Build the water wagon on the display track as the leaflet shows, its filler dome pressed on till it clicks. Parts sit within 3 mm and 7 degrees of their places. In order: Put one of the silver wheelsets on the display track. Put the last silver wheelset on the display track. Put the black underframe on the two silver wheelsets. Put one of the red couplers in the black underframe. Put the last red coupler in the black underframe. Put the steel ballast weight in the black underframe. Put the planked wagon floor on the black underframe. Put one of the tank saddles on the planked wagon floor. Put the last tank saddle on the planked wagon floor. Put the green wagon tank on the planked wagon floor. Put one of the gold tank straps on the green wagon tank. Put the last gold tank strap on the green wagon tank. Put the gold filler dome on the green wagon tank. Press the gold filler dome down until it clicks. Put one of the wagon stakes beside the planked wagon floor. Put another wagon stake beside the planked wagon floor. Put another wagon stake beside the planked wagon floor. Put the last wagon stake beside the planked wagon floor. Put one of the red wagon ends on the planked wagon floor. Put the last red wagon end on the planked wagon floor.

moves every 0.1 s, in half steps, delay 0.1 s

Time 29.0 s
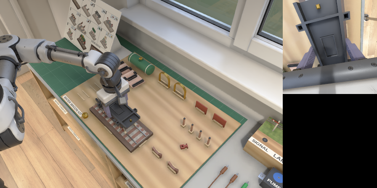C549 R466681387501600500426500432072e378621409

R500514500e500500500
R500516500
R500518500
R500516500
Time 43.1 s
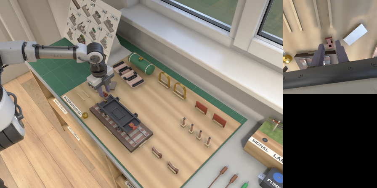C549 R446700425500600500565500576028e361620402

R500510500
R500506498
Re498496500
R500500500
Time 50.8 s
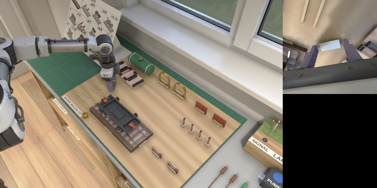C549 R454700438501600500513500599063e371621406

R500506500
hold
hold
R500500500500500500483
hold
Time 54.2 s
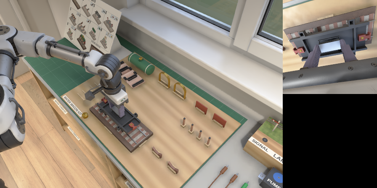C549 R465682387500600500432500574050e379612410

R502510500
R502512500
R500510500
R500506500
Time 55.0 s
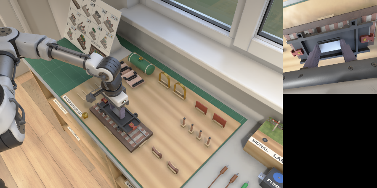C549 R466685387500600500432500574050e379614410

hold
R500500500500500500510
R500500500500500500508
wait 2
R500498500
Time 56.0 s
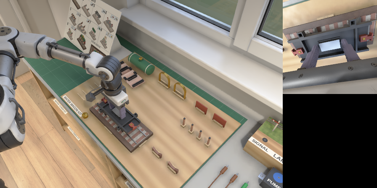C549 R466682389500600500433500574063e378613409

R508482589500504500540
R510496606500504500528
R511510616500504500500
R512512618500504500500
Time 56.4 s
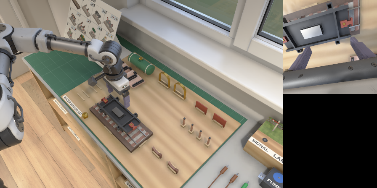C549 R467680409500600499435500576105e378612409

R510516618500504500500e519510506
R511518616e525506509
R511522616502504498500e531508510
R513522614502504498500
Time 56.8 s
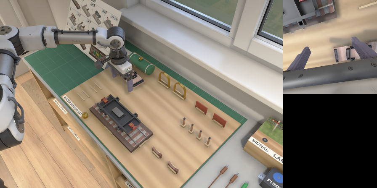C549 R469684430500600499436501577105e382614411

R512522608502504500500
R510522596502504500500
R508522575
R506518554502502498500
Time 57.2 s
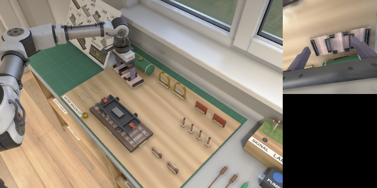C549 R470689453500600499439501579105e391618412

R505510529e518500503
R502504511502502500500
hold
hold
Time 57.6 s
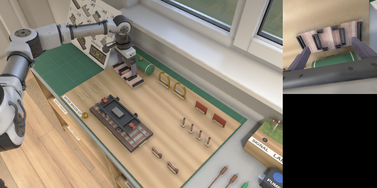C549 R471690457500600500440500580105e393618413

R500512500
R500524500
R500530498
R500528498
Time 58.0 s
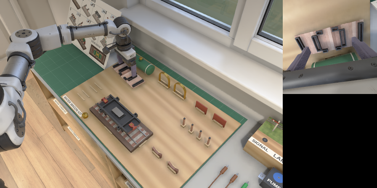C549 R471694457500600500440500580105e393620413

R500524500
R500520500
R500516500
R500512500
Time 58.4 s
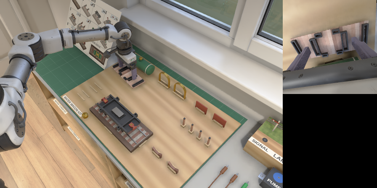C549 R471698457500600500440500580105e394623413

hold
R500502500
R500500500500500500482
hold
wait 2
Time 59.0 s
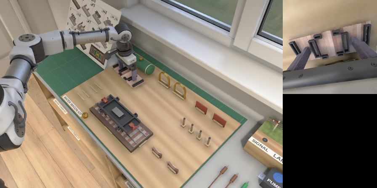C549 R471699457500600500440500580105e394623413

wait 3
R500500500500500500496
hold
hold
R500496500
R500488498
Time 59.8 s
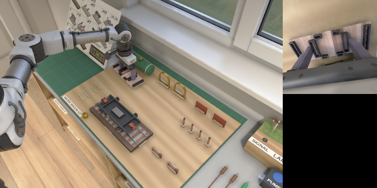C549 R471699457500600500440500580090e394623413

R498470489500498500500
R496452477e480472498
R494440454500498500500e468464496
R495440432500498500500e462462495
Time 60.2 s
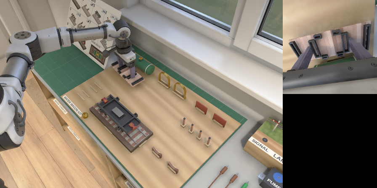C549 R470690452500600500439500579090e390618412

R492448413500496500500e460464495
R492456403498496502500e461472493
R491460398
R491468397498496500500e469480490
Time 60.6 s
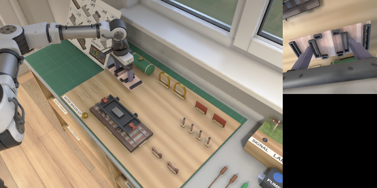C549 R469680433500600500437500578090e382612411

R490476394e473480493
R490478394e483484493
R492478395498496500500e485486495
R490488392e493494497
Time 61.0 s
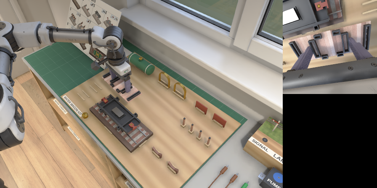C549 R467676411500600500435500576090e377609409

R491490397500496500500e502490498
R492498403500496502500e504496503
R493506417498496500500e512502502
R495512438498496500500
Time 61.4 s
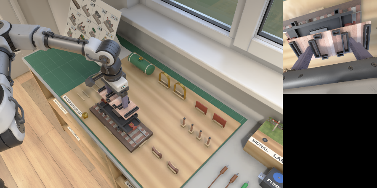C549 R466675391500600500433500574090e378607409

R497520465
R500518488
R500512498
hold
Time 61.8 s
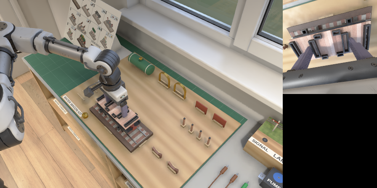C549 R466678387500600500432500574090e379609410

hold
hold
R502504500
R502510500
R500512500
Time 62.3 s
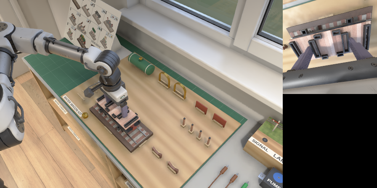C549 R466679387500600500432500574090e379610410

R500512500
R500510500
R500508500
hold
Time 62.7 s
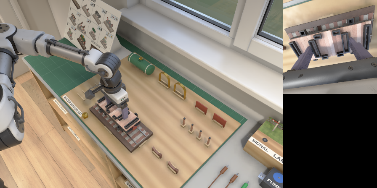C549 R466681387500600500432500574090e379611410

R500502500
hold
hold
R500500500500500500511
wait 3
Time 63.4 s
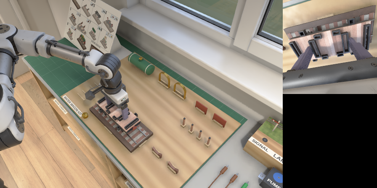C549 R466682387500600500432500574096e379611410

R500498500
R500490500
R502480498500500500460
R516472483500500500460
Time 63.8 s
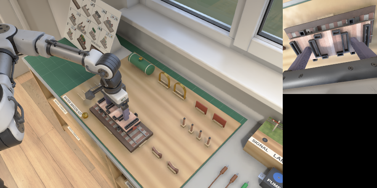C549 R466680387500600500432500574101e379610410

R533468464500500500460
R553474447500500500465e581484515
R567480435e599486517
R573490428e610494513
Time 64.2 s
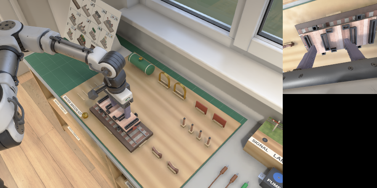C549 R474675379500600500432500574061e393607413

R573496426e611502507
R573504426e616506498
R571512428e616510489
R568524430e607514486
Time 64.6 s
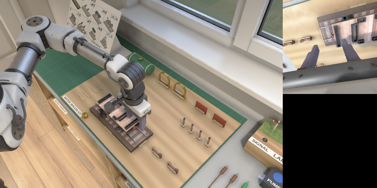C549 R489674364500600500432500573058e417608413

R565534435
R552546449
R537554464
R518552481
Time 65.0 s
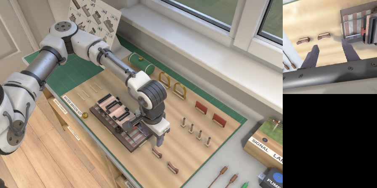C549 R502682352500600500432500573058e434614409

R508542491
R502524498
R500510500
hold
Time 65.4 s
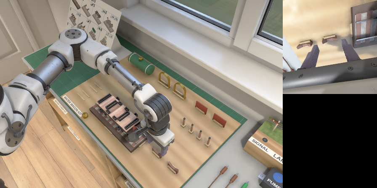C549 R503690350500600500432500574058e436618409

hold
R500516500
R500534500e505510497
R500538498
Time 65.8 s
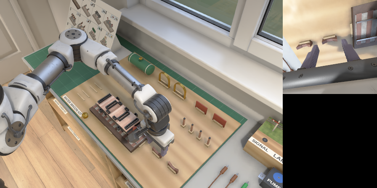C549 R503692350500600500432500574058e436619409

R500532498
R500524500
R500518502
R500510500
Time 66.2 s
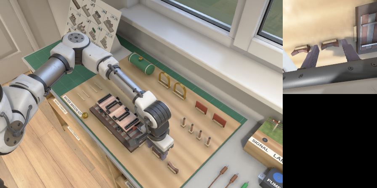C549 R503698350500600500432500574058e437622408

hold
hold
R500500500500500500482
hold
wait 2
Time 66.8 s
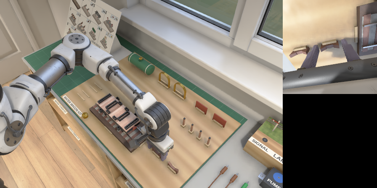C549 R503699350500600500432500574058e437622408

hold
hold
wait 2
R500488500
R498474500500502500500
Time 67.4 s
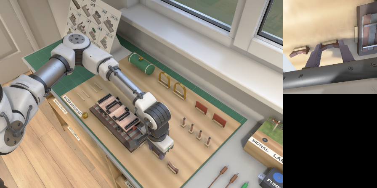C549 R503699350500600500432500574044e436622408

R495454503500516500500
R492442509500530500500
R485440515500538502500e480454510
R480446521500540502500
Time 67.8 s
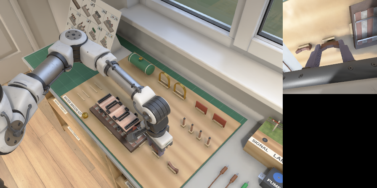C549 R502689351500600500443500582044e434615410

R475454526500540500500
R472460529500540500500
R470466531500540500500
R468468531500540500500
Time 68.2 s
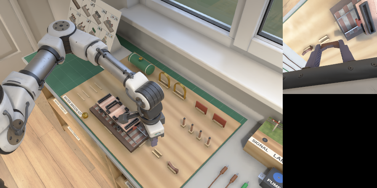C549 R497680356500600500469500595044e425609412

R465474532500540500500
R465476534500540500500e444480508
R465480536500538500500
R465484536500538500500
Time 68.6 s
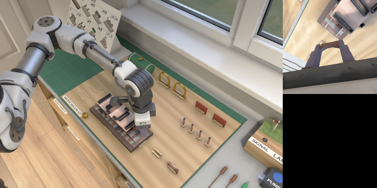C549 R490674363501600499497501600044e413606413

R465488536500540500500
R465488536500540500500
R465490534500540502500
R467494532502540502500e454490497
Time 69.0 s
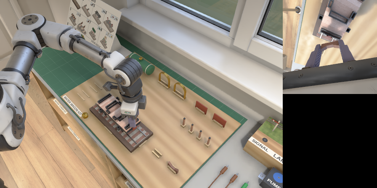C549 R482671371501600499525501597044e401606413

R470498531502540500500
R470500529500540500500
R473502525500540500500
R477506522500540500500
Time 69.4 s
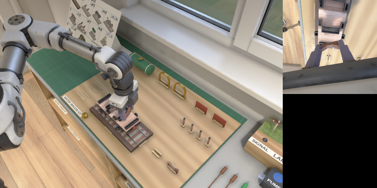C549 R476671377500600499552500586044e392606412

R483510517500540500500
R487514514500536500500
R495516507500524500500e494506499
R498518502e498502500
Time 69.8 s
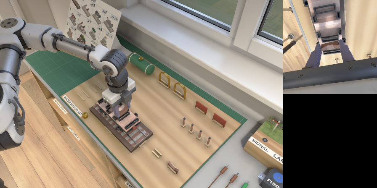C549 R472673380500600499573500569044e388608412

R500512500
hold
hold
hold
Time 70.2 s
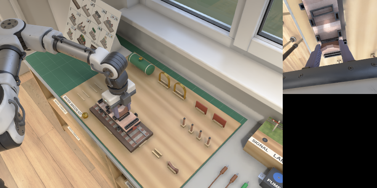C549 R472675380500600499574500567044e388608412

R500504500
R500510500
R500514500
R500516500
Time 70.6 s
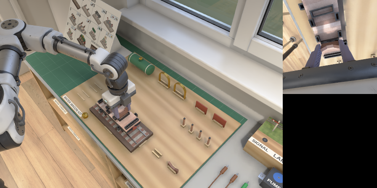C549 R472677380500600499574500568044e388609412

R500516500
R500512500
R500506500
R500502500
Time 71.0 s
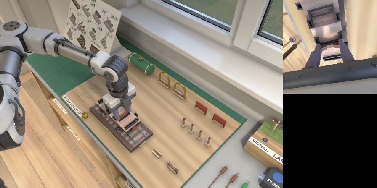C549 R472679380500600499574500568044e388610412

hold
hold
R500500500502500502511
hold
R500500500500500500500
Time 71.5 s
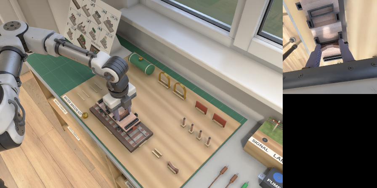C549 R472679380499600500574501568044e389610412

hold
hold
hold
R500492500
R500476500
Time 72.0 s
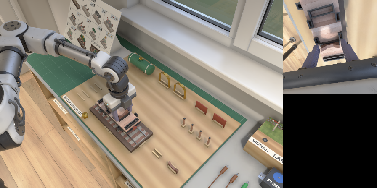C549 R472679380500600500574500568055e388610412

R503466496500492500500
R508468491500476500500
R517480483500464500503
R525490474500460500500e538486505
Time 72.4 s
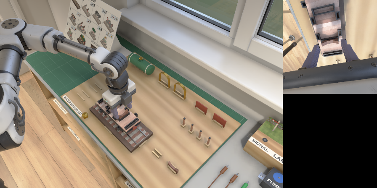C549 R473673379500600500566500575055e390607412

R533496466500460500500
R538502460500460500500
R543506455500460500500
R545510454500460500500
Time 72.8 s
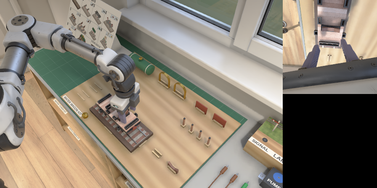C549 R480673372500600500542500591055e403606413

R548514452500460500500
R550516450500460498500
R550518449500462498500e577508492
R551520447500462500500e580506489
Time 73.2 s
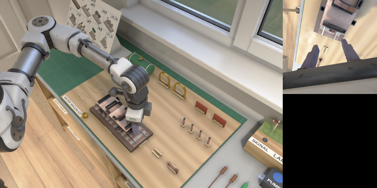C549 R491676362500600500514500599058e419608413

R551522447500460500500
R553522447500460500500
R550522449500460500500
R548522450500460500500
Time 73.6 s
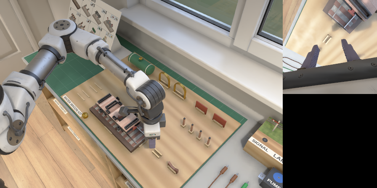C549 R501680351499600500487500599058e436612409

R546524452500460498500
R543524455500460498500e558514474
R540524459498460500500e552514473
R538522462500460500500
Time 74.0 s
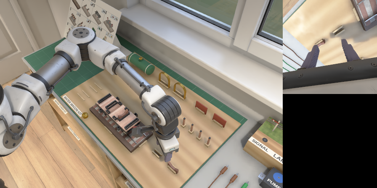C549 R511685342500600500459500591058e448615403

R530522469500460498500
R521520477500460498500
R512514488500470500500
R505506495500484500500
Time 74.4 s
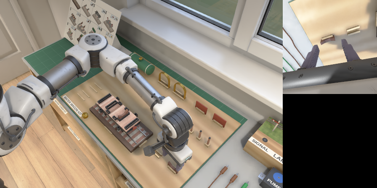C549 R516690336500600500435500576058e455619400

hold
hold
hold
R500518500498502500500
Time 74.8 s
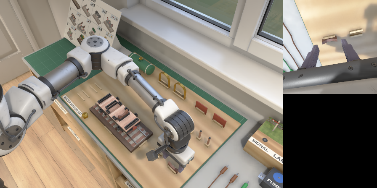C549 R517690336500600500432500573058e455619400

R502534500e503512496
R502538500
R500530500
R498524500
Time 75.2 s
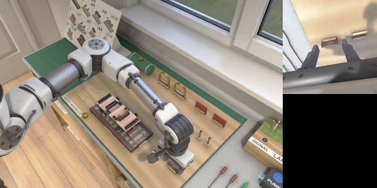C549 R517697335500600499432500574058e455622399

R500518500
R500510500
hold
R500500500
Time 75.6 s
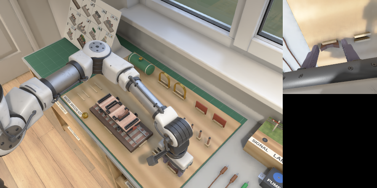C549 R517699335500600499432500574058e455624399

R500500500500500500483
hold
hold
hold
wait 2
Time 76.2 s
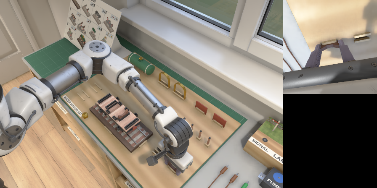C549 R517699335500600499432500574044e455624399

R500500500500500500496
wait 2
R500488500
R498474502500504500500
R492458509500516500500
R485448515500530500500
R472444527500538500500e467458522
